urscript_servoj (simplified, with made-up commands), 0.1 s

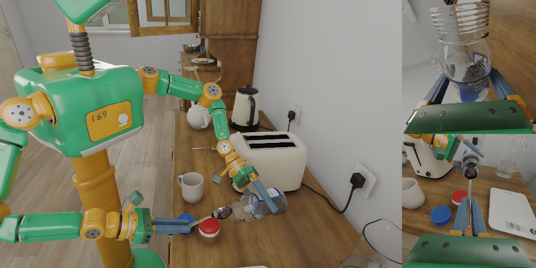R joints 26 43 -68 103 -138 7 -1, 390 15 891, 51 78 -37, 84 -54 0, 10. L joints 68 52 -111 84 -32 -22 -155, 537 207 890, 84 -24 -48, -42 26 -87, 73. Torso joints 835. Camera 692 -283 1419, -56 67 -49, 77 64 1
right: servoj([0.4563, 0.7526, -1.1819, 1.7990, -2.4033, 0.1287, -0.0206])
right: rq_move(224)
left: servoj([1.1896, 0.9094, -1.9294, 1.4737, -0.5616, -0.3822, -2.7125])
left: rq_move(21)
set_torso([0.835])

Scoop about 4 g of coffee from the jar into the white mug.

right: servoj([0.4680, 0.8515, -1.2535, 1.8598, -2.3720, 0.0605, -0.0370])
right: rq_move(254)
left: servoj([1.1958, 0.9130, -1.9348, 1.4815, -0.5532, -0.3847, -2.7178])
left: rq_move(52)
